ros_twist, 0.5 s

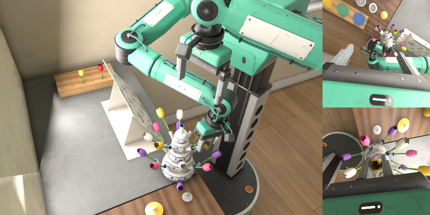R 417 146 1051, 19 -9 -98, 94 -26 20, 25. L 541 180 1419, 1 -1 -100, 0 -100 1, 110. Base. Camera 988 508 1862, -51 -52 -69, -73 69 2

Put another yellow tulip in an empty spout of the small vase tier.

right_twist: {linear: {x: 0.000, y: -0.006, z: -0.002}, angular: {x: 0.00, y: 0.00, z: 0.00}}
right_gripper: {position: 0.024}
left_twist: {linear: {x: 0.000, y: 0.000, z: 0.000}, angular: {x: 0.00, y: 0.00, z: 0.00}}
left_gripper: {position: 0.110}
cmd_vel: {linear: {x: 0.000, y: 0.000}, angular: {z: 0.000}}
